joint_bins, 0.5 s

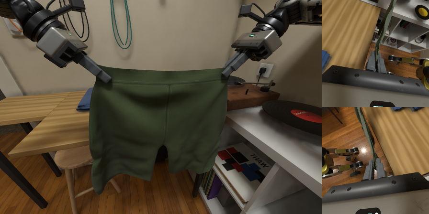R joints -18 133 17 77 -10 85 -77, 445 -308 1008, 12 63 -77, 98 -19 -1, 8. L joints 112 34 -80 82 -53 79 -30, 473 42 1008, 6 -65 -76, -100 -9 0, 4. Torso joints 190. Base. Head -14 29. Camera 128 -23 1090, 85 -22 -48, -25 -97 0

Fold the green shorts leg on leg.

128 128 123 134 117 123 125 11 123 120 123 125 122 127 125 12 128 128 128 128 128 128
